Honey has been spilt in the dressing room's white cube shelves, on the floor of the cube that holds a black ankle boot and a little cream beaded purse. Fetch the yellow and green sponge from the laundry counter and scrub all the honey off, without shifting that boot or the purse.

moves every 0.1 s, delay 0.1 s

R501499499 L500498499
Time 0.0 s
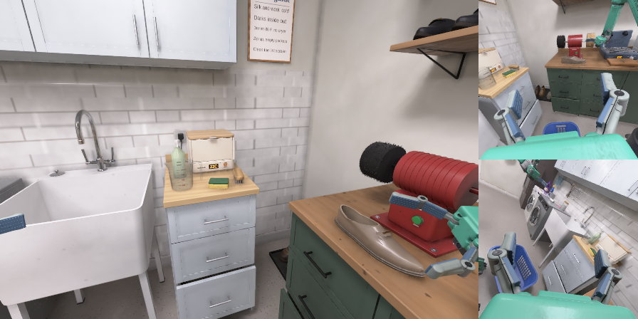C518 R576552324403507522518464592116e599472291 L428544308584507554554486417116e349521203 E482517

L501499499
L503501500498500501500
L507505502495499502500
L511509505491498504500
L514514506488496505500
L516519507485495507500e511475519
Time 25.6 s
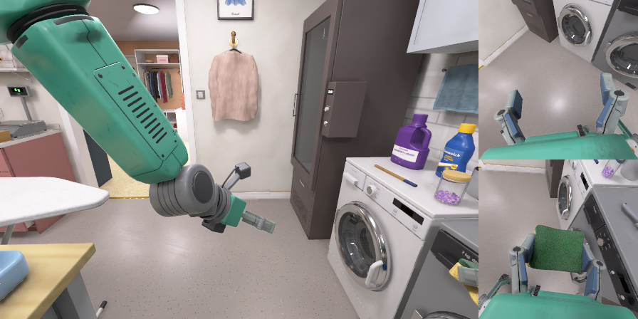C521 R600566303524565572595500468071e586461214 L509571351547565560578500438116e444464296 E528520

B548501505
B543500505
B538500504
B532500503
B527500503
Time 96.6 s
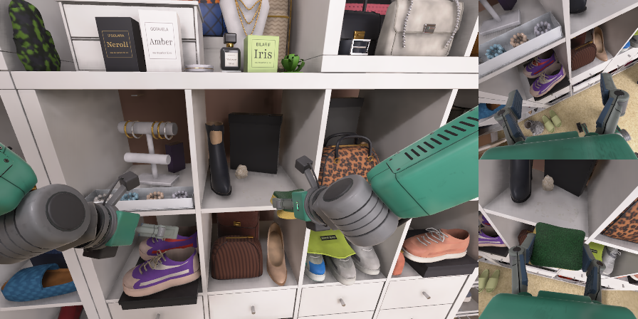C521 R538565358486548586599500516071e598481279 L455571341516565574598500479116e420464263 E502520

hold
hold
hold
R498500506
R494502514499500500500
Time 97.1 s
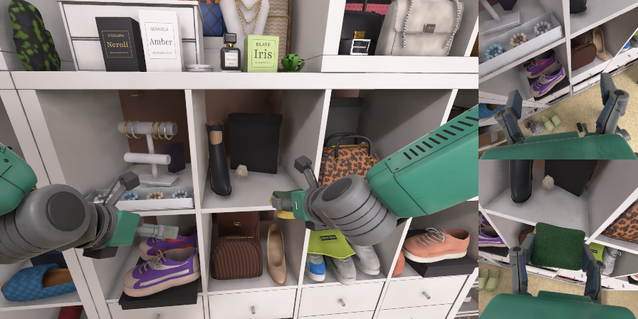C521 R537565358486548586599500516071e598481279 L455571341516565574598500479116e420464263 E502520

R489504525497499500500
R485506534496499499500
R482507539496499499500e470511518
R481508541496498499500e466513518
R481507542496498500500
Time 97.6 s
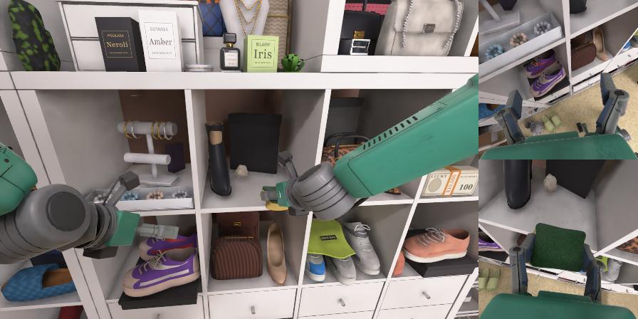C521 R531568373486553584599500517071e589485286 L455571341516565574598500479116e420464263 E502520

R482508542495499500500
R482508541495499499500
R482508539496498499500
R484508532
R489510526499499500500e486529517
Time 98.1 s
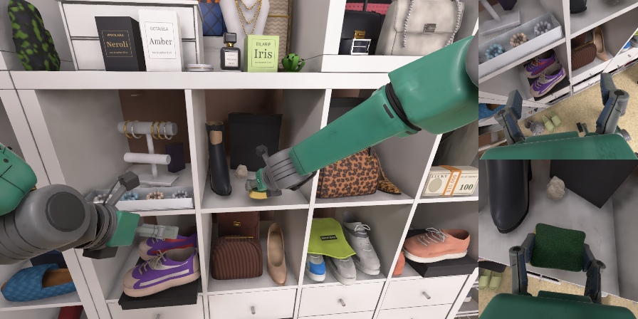C521 R522574396484561578598500520071e567493293 L455571341516565574598500479116e421464262 E502520

R495512518e499528517
R500513512e500524514
R501510507e498517509
R501507502
R501504496
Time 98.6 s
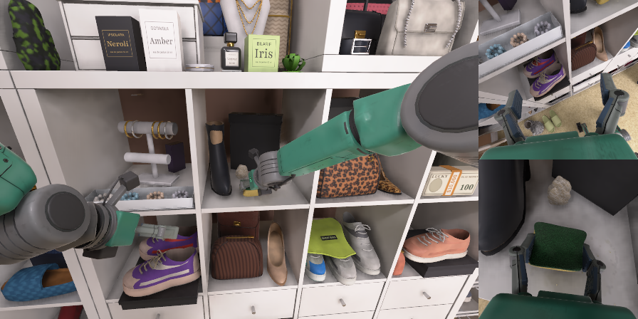C521 R518580406484562577598500521072e563504299 L455571341516565575598500479116e421464262 E502520

R504503489500501500500
R511502483500502500500
R520501478500503500500
R530501482499504500500
R537501491499504500500
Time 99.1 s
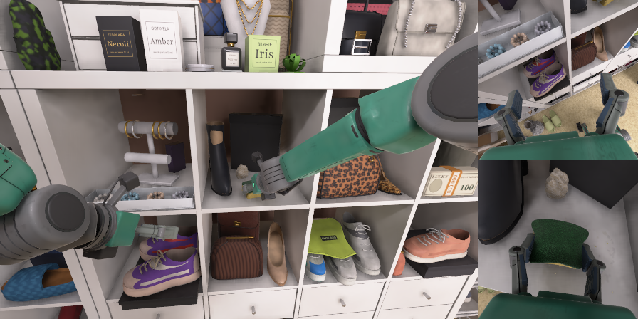C521 R522581401486561578598500518071e566500297 L455571341517565574598500479116e421464263 E502520

R538501503500504500500
R533502512500504500500e506505503
R523502519499503500500e490509505
R511501524
R496500524500500500500
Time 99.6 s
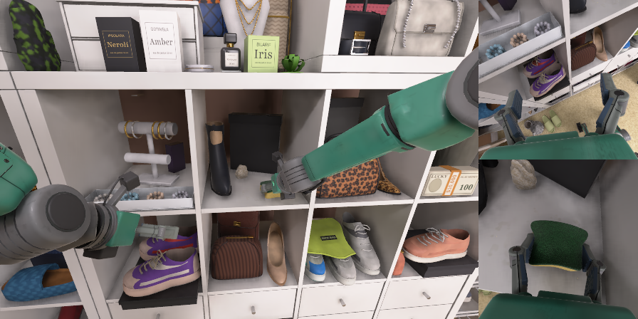C521 R537581404490561578599501512072e572499298 L455571341516565575598500479116e420464263 E502520

R484500521501498500500
R474501513500497500500
R468501504500496500500
R466500493500496500500
R468500484500496500500
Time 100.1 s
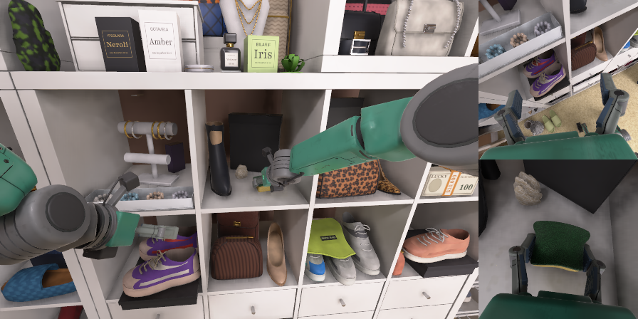C521 R528581413488562578599500515072e566508302 L455571341516565574598500479116e420464263 E502520

R478500476e484489492
R491500471500499500500e492483490
R505501471500500500500e505483491
R519501475500502500500e518486495
R531501482499503501500e524490498
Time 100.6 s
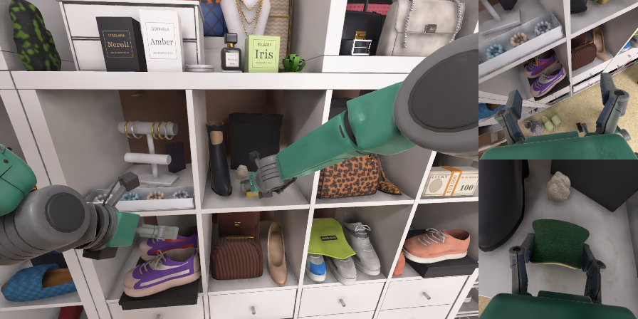C521 R520581403485561578598500519071e562501297 L455571341517565574598500479116e421464263 E502520

R537501491499504501500
R537501503500504500500
R533501512500504500500
R524501520499503500500
R512501524
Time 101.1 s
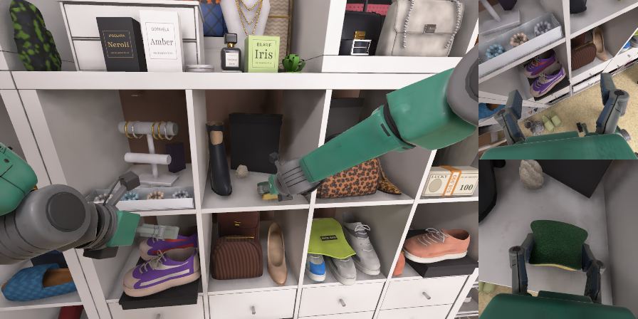C521 R535581402489561579599501513071e573498297 L455571341516565575598500479116e421464263 E502520

R495500524500500499500e484521511
R483500521501498499500e496527514
R474501514500497500500e497526513
R469500505500496500500e492520508
R466500493500496500500e486509502
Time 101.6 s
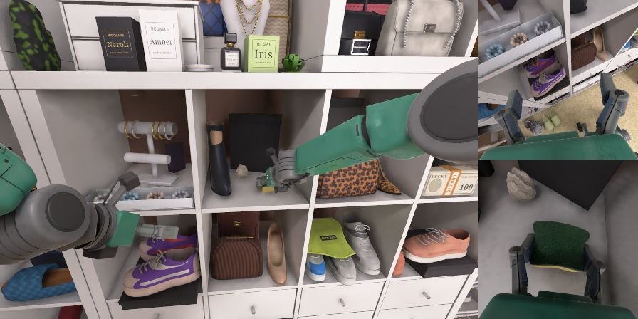C521 R532581413489562578599500514072e568507302 L455571341516565574598500479116e420464263 E502520

R468500483500496500500e483499497
R478500476e487489493
R490500472e497485492
R505500472e508484493
R518501475500501501500
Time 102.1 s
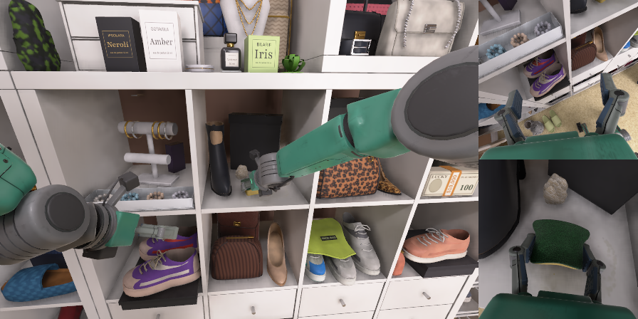C521 R519581406485561577598500519071e562503299 L455571341516565575598500479116e421464263 E502520

R528501482500503501500
R531500489500503500500
R522498494499502500500
R510496497
R502496498
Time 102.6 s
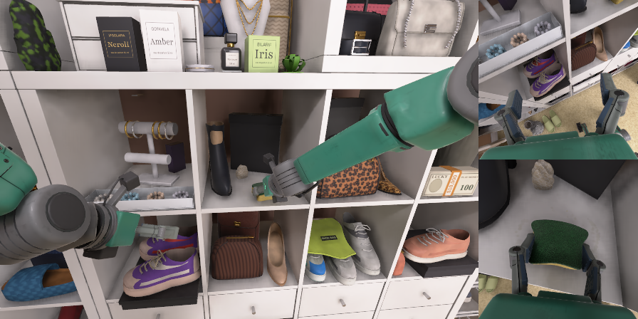C521 R529580398487561578599501516071e572497297 L455571341516565574598500479116e421464263 E502520

hold
hold
hold
hold
hold
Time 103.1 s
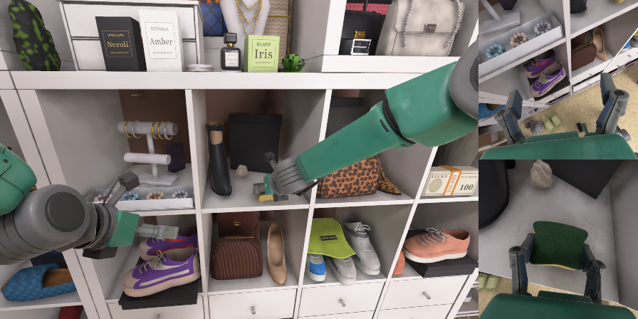C521 R529580398488562578599500515071e572496296 L455571341516565574598500479116e420464263 E502520

R502499498
hold
R502499498
hold
hold
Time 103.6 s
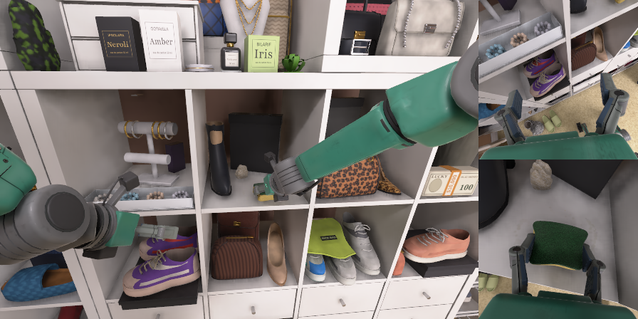C521 R529580398488562578599500515071e572496296 L455571341516565574598500479116e420464263 E502520

hold
R502499498500500500536
hold
hold
hold
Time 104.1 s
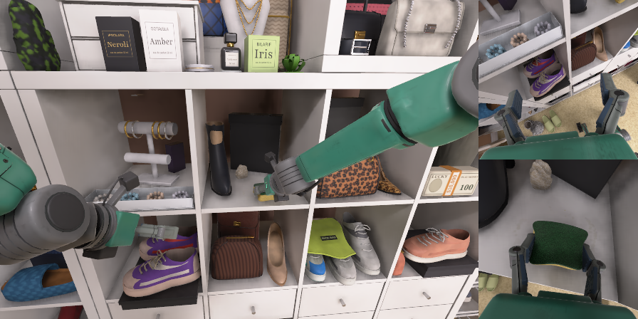C521 R530580398488562578599500515071e572496296 L455571341516565574598500479116e420464263 E502520

hold
hold
R501498497
R501494494
R502488489
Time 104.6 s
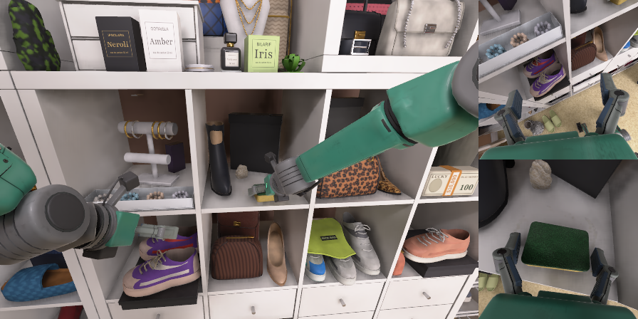C521 R530580398488562578599500515108e572496296 L455571341516565574598500479116e420464262 E502520

R504482481501500500500
R506477473
R507477465502500500500
R508478458504500500500
R509480452505500501500e529481480
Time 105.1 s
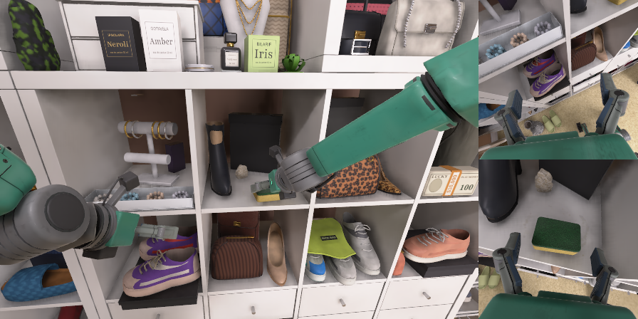C521 R531571387488560579599500515108e579487289 L455571341517565574598500479116e420464262 E502520

R509481449506499501500e529482478
R509482449506499501500
R508484454505500501500
R507488466503500501500
R504492479502500500500
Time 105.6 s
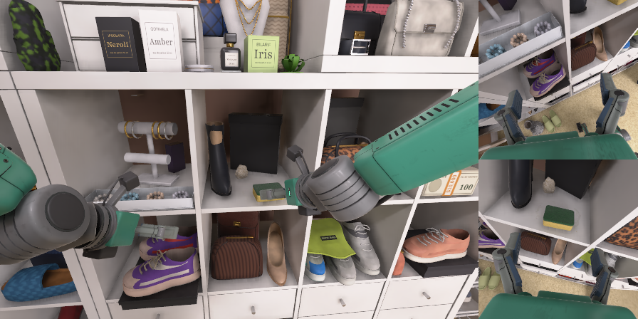C521 R535561361486551585599500516108e594478277 L455571341516565575598500479116e420464263 E502520

R502496490
hold
hold
hold
hold
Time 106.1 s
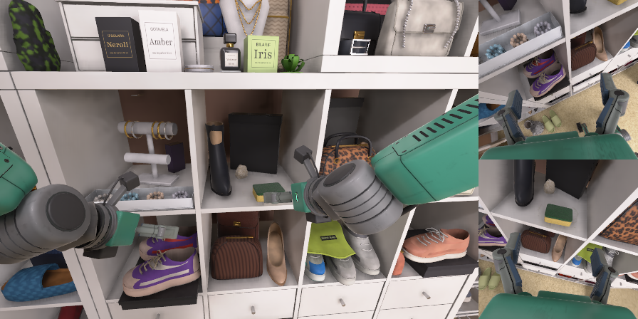C521 R536560356486550586599500516108e596476274 L455571341516565574598500479116e420464263 E502520

hold
R499499499
hold
hold
hold
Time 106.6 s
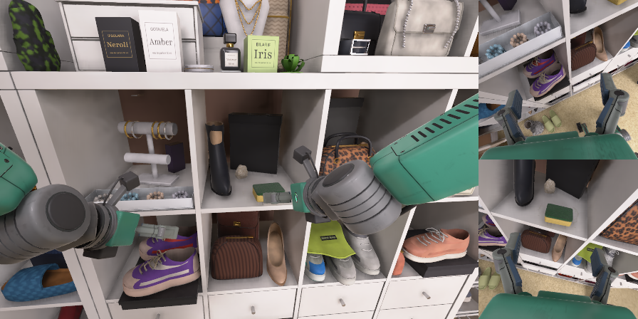C521 R536560356486550586599500516108e596476274 L455571341516565574598500479116e420464263 E502520

hold
hold
hold
hold
hold
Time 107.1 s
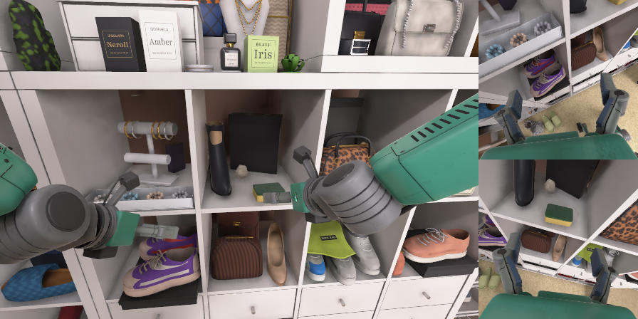C521 R536560356486550586599500516108e596476274 L455571341516565574598500479116e420464263 E502520

hold
hold
hold
hold
hold
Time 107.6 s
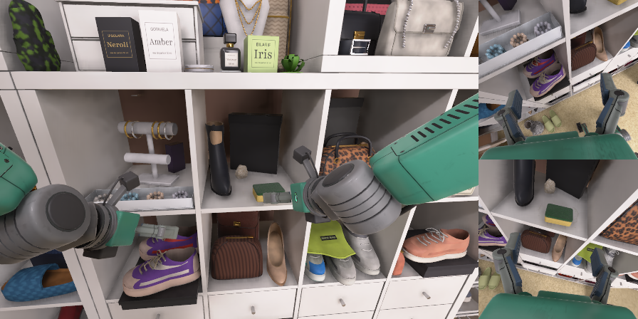C521 R536560356486550586599500516108e596476274 L455571341516565574598500479116e420464263 E502520

hold
hold
hold
hold
hold
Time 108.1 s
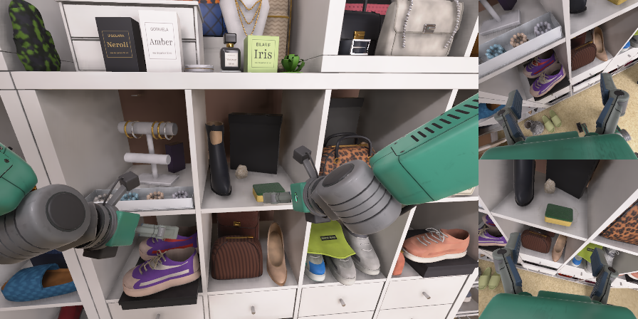C521 R536560356486550586599500516108e596476274 L455571341516565574598500479116e420464263 E502520

done
